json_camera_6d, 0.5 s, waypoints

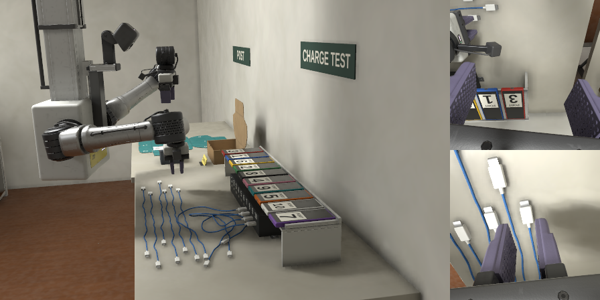R -188 77 2012, 2 94 33, 99 -7 15, 24. L -232 -210 2097, 3 97 23, 5 -23 97, 94. Base. Camera 613, -3 -97 -23
{"right": {"position": [-0.188, 0.077, 2.012], "rotation": [-0.167, -0.325, 0.931, 0.986, -0.072, 0.152], "gripper": 0.024}, "left": {"position": [-0.232, -0.210, 2.097], "rotation": [-0.998, 0.020, 0.060, 0.054, -0.230, 0.972], "gripper": 0.094}, "base": [0.000, 0.000, 0.000]}

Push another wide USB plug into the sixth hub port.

{"right": {"position": [-0.182, 0.143, 2.005], "rotation": [-0.166, -0.325, 0.931, 0.986, -0.072, 0.151], "gripper": 0.024}, "left": {"position": [-0.232, -0.210, 2.097], "rotation": [-0.998, 0.020, 0.060, 0.054, -0.229, 0.972], "gripper": 0.094}, "base": [0.000, 0.000, 0.000]}
